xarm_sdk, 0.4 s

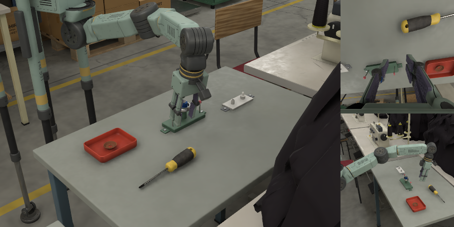R 783 -281 101, -20 12 -97, -54 -84 0, 44. Base. Camera 1233 -1251 725, -39 77 -50, 90 44 -2
arm.set_servo_cartesian([783.0, -280.6, 100.6, 179.8, 13.5, -32.6])
arm.set_gripper_position(310)
base.move(0.0, 0.0, 0.0)

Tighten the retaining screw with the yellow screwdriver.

arm.set_servo_cartesian([798.3, -315.6, 93.9, 179.8, 16.9, 14.9])
arm.set_gripper_position(348)
base.move(-0.1, 0.2, 0.0)
